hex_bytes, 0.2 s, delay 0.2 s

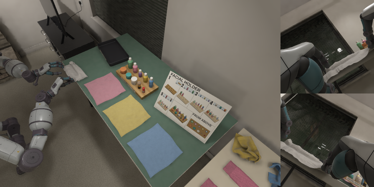R -583 1042 923, 58 53 62, 36 -85 39, 0, tips 18 58 151, 32 58 153, 5 65 156. L -714 1051 1066, 75 53 40, -47 85 -24, 49, tips 21 -23 153, 30 -92 155, 6 -92 154. Base. Camera 1054, -1 80 60, 100 1 0

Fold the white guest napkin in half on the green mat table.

800800800800800800AAF8167718067F38BD7FD80F84B7F6800800800800800800978800800800800800800800800800800800800
